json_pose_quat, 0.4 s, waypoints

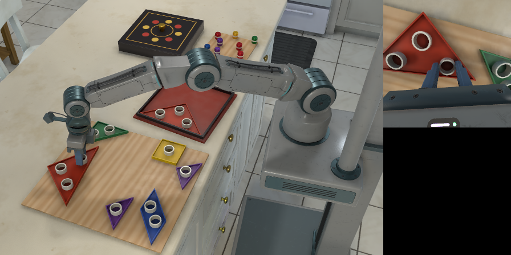R 715 318 33, 11 3 -99, 20 -98 -1, 32. Base. Camera 142 1175 1096, 18 -70 -69, -97 -25 0
{"arm": {"position": [0.715, 0.318, 0.033], "rotation": [0.009, -0.993, -0.101, -0.055], "gripper": 0.032}, "base": [0.000, 0.000, 0.000]}

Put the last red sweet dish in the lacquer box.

{"arm": {"position": [0.707, 0.308, 0.069], "rotation": [0.009, -0.993, -0.101, -0.054], "gripper": 0.022}}
